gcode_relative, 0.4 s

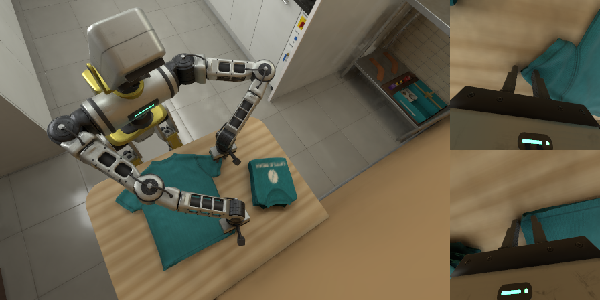R 605 19 816, 22 -5 -97, -29 -96 -1, 26. L 339 188 814, 0 0 -100, -28 -96 0, 29. Base. Camera 555 -146 1768, -22 36 -91, 67 73 12

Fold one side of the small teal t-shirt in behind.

T1 G91 G1 X-0.9 Y-2.9 Z-0.4 A-0.2 B0.0 C0.0 S17.9
T2 G91 G1 X-0.8 Y-3.4 Z0.6 A-0.1 B0.0 C0.5 S20.1
